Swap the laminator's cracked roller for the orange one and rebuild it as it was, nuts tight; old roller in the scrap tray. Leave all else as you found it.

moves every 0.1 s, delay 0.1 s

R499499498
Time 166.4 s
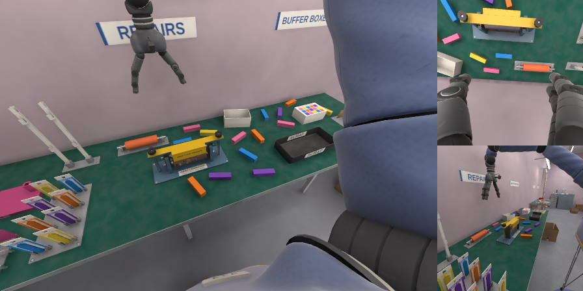C545 R446570402500600500407500464152t500408677i515590678m485590678e546466359

B498505495
B493517481
B488532465
B484543453
B483545450
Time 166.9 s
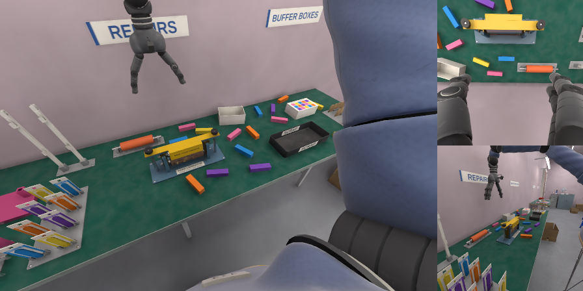C545 R445570401500600499407500464152t500408677i515590678m485590678e545466358

B485540456
R502501503 B489528469
B495513486
hold
hold
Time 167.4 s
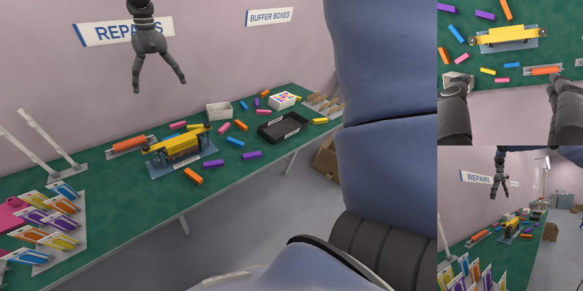C545 R446570403500600499407500464152t500408677i515590678m485590678e547467360

hold
hold
hold
hold
hold
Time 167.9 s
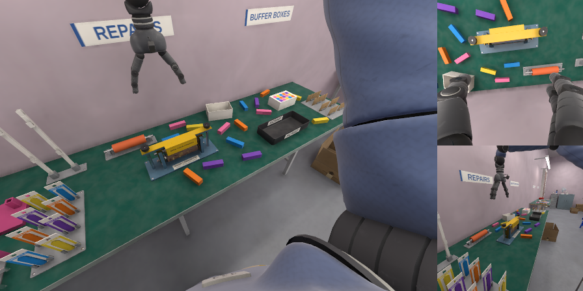C545 R445570402500600500407500464152t500408677i515590678m485590678e547466359

hold
hold
R499499497500501500500t500501500i500499500m500499500
R496504490500506500500t500509500i500491500m500491500
R493509481500512500500t500512500i500488500m500488500
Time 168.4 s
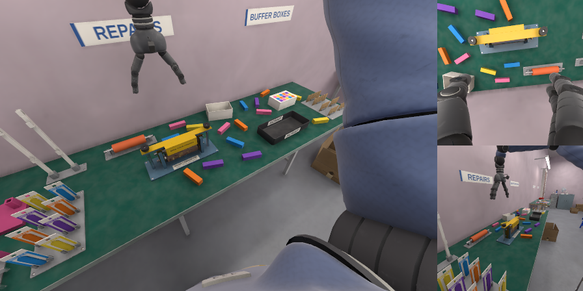C545 R445570401500600499406500467152t500411677i515587679m485587679e547467360

R491513475500516500500t500511499i500489499m500489499
R490514473500518500500t500508499i500490499m500490499
R490515472500519500500t500507500i500489500m500489500e497512509
R490515472500519500500t500506500i500488500m500488500e495504503
R490515471500519500500t500506500i500488500m500488500e493499498
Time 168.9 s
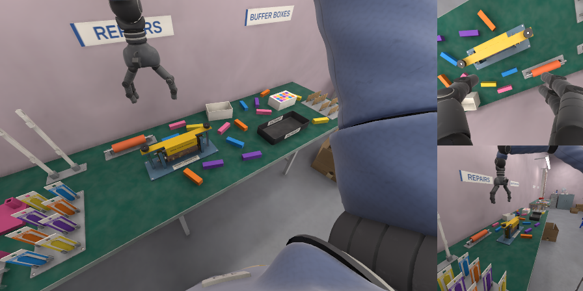C545 R440579388500600500400500499119t500426677i515568678m485568678e545471363

R490514471500519500500t500507500i500488500m500488500e494503501
R490515472500519501500t500508500i500488500m500488500e494510507
R490515473499519501500t500508500i500488500m500488500e494513509
R491515473499519500500t500509500i500488500m500488500e493514509
R490515471500518500500t500509500i500488500m500488500
